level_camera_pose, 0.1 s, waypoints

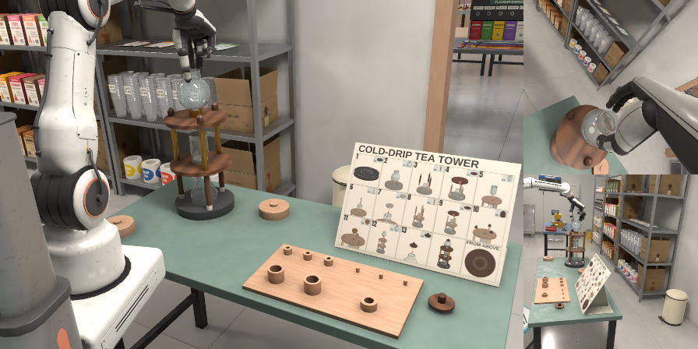R -227 278 1459, 0 100 -1, 11 1 99, 70, tips 21 20 177, 34 111 178, 9 111 178, -14 60 86, -30 55 79. Camera 731, -2 39 92, 100 5 0
R443569615500600499511501599070t500500500i500500500m500500500r500500500l500500500

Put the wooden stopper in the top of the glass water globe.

R443569615500600500511500599070t500501500r500497504l500500504
